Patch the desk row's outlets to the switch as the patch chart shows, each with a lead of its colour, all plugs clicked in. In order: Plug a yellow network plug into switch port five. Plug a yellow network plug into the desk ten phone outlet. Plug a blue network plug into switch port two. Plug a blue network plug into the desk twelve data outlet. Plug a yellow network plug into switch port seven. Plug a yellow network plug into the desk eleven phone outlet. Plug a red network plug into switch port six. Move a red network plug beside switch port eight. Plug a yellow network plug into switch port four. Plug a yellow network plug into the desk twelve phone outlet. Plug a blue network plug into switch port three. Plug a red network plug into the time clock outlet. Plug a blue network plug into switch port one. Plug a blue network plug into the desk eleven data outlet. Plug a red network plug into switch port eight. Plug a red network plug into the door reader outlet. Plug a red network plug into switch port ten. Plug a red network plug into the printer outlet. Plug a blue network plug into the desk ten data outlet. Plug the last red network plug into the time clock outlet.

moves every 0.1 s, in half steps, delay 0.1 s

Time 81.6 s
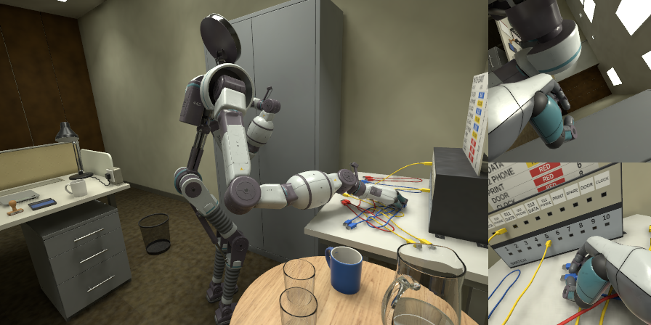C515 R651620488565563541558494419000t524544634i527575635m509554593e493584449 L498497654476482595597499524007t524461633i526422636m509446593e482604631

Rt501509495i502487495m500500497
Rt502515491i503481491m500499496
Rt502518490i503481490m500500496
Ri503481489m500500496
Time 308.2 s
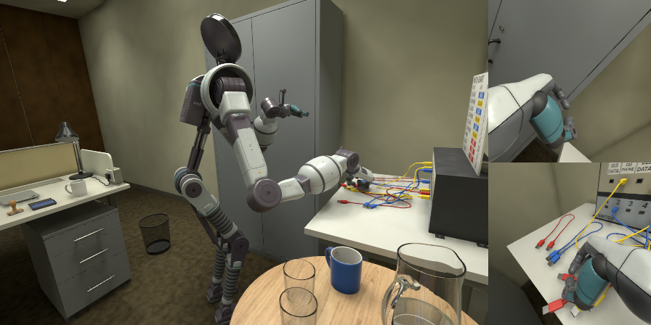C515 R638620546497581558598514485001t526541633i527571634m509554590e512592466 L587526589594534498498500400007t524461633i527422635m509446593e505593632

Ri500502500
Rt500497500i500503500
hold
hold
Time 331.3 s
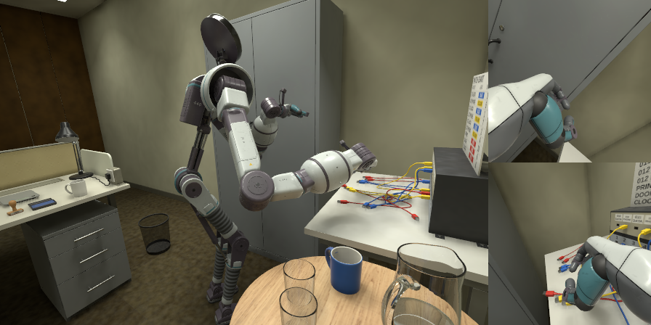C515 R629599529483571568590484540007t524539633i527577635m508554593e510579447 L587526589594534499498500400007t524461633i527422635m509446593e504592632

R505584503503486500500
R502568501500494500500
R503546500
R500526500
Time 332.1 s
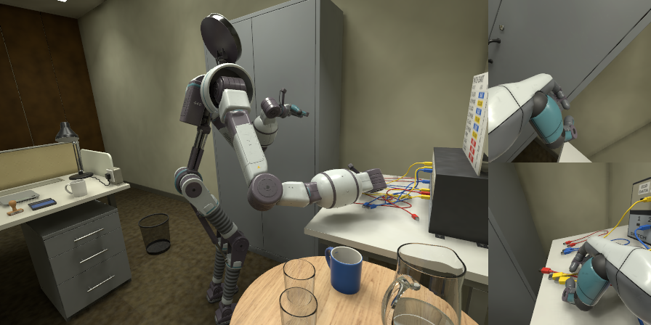C515 R629617529475570567585482549007t524539633i527577635m508554593e513584454 L587526589594534498498500400007t524461633i527422635m509446593e504592632

R496504509497504505500
R490508518493508507500
R489508516
R489508512499502502500t500502500i500499500
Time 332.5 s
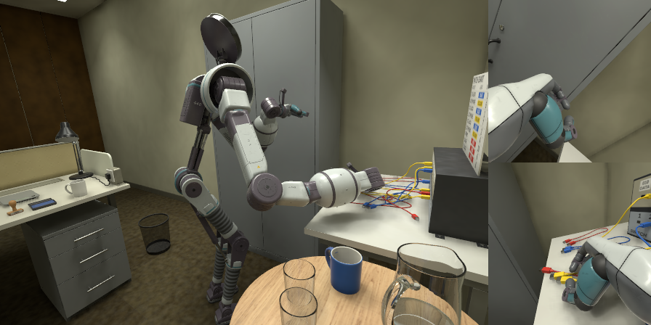C515 R628618532475571566587487547007t524539633i527577635m508554593e511583453 L587527589594534498498500400007t524461633i527422635m509446593e504592632

R493510507t500505500i500496500
R498508503i500496500
Rt500504500i500495500
R500502500t500499500i500500501
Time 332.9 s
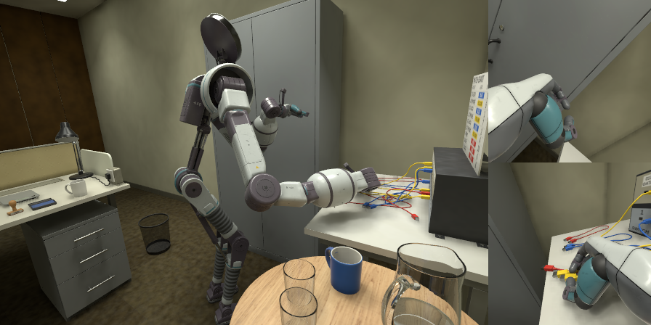C515 R627620533475571566588487547001t524542633i527574635m508554593e511584453 L587526589594534498498500400007t524461633i527422635m509446593e504592632

R493502495t501506497i501493497m500500498
R486502488t502514493i503486493m501499496
R481500485t503520490i504481489
R481500482m500500497
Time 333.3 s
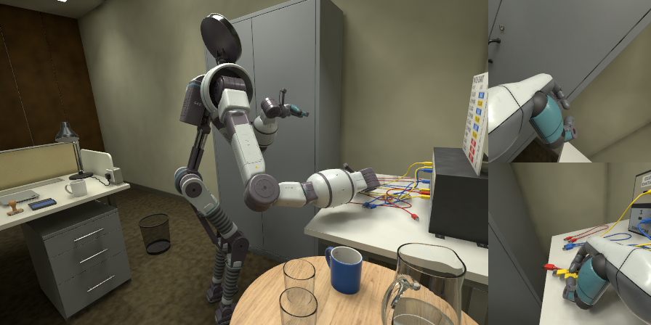C515 R625620531476571566588487547000t524543633i527572635m509554590e508583452 L587527589594534498498500400007t524461633i527422635m509446593e504592632

R488500486t502514493i502488493m500500499
R499500494t501504497i501497498m500501502
Rt500497499i499504500
Rt500496500i499506500m500501504
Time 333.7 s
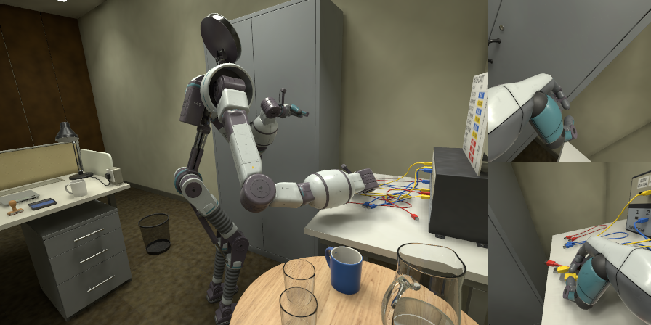C515 R623620529476571566588487547000t524543633i527573635m509554590e507583451 L587526589594534498498500400007t524461633i527422635m509446593e504592632

Rt500495501i499506501
Rt500497500
R501500498499498502500t500499500i500501500
R502500497495498507500i500499500
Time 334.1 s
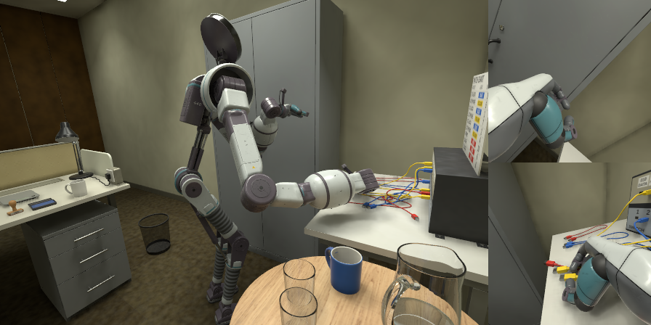C515 R623620529475571566587487547008t524538633i526579636m509555593e507583451 L587526589594534498498500400007t524461633i527422635m509446593e504592632

R506500495490498510500
R505502496491498509500
R503504500
R499506502
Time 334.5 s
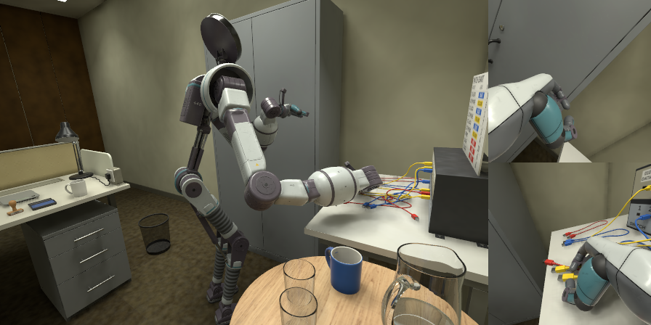C515 R624620528470573562587495549008t524538633i526578636m509555593e511580449 L587526589594534498498500400007t524461633i527422635m509446593e504592632

hold
Rt500501500i500498500
Rt500504500i500495500
Ri501495500
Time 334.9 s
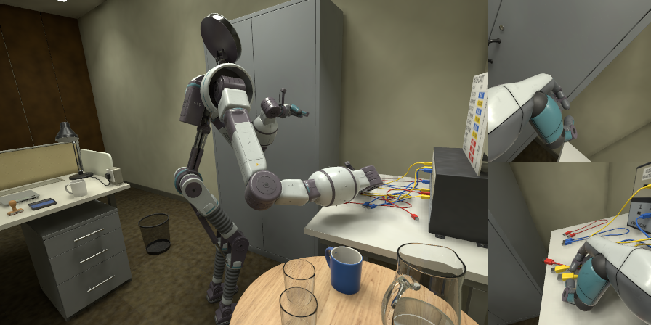C515 R624621528470573562587495549007t524539633i526577636m509555593e511580449 L587526589594534498498500400007t524461633i527422635m509446593e504592632

Rt500504500i501495500
Rt500498500i500497500
Rt501505497i501493496m500500499
Rt502513493i503486492m500499496
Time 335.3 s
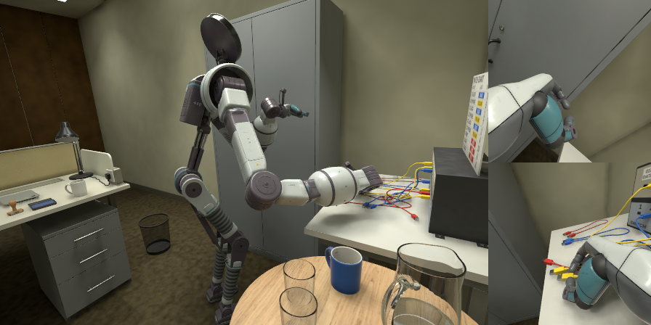C515 R624621528470573562587495549003t524541633i527574636m509555593e511580449 L587527589594534498498500400007t524461633i527422635m509446593e504592632

Rt503520490i504481489
Rt502518492i503483491m500500496
Rt501514494i502487493m500500496
Rt501513494i502488494m500500496
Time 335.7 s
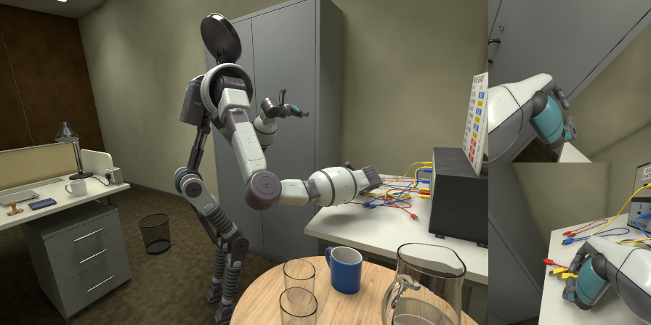C515 R624621528470573562587495549000t525542633i528572635m509554588e511580449 L587526589594534498498500400007t524461633i527422635m509446593e504592632

Rt502515493i502486493m500500496
Rt501512495i501488495m500500496
Rm500500496
Rt501514493i502486492m500500496
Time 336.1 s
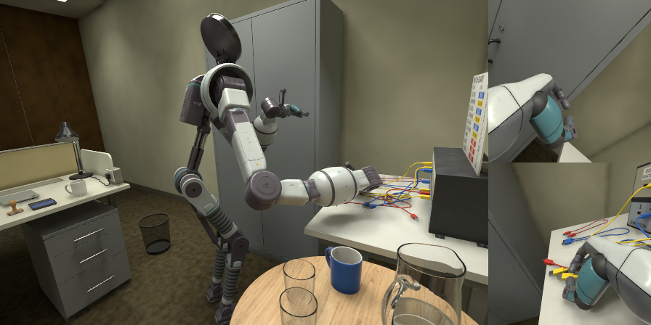C515 R624621528470573562587495549000t524542633i527572636m509554583e511580449 L587526589594534498498500400007t524461633i527422635m509446593e504592632

Rt502517492i503484491m500501497
Rt503519491i504482490
Rt503521489i504481488m500501499
hold
